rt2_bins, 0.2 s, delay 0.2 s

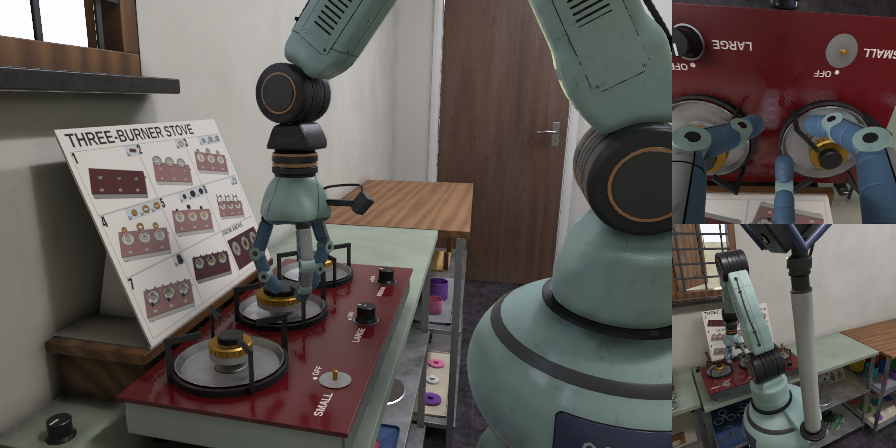R -12 -401 165, 2 0 -100, 89 -46 2, 40, tips 0 -29 146, 24 14 146, -24 14 146. Base. Camera 636 -180 408, -94 -24 -23, -25 97 0

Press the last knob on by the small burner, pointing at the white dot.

0 157 102 127 129 130 116 182 128 128 128 128 128 128 128 128 128 128 128 128
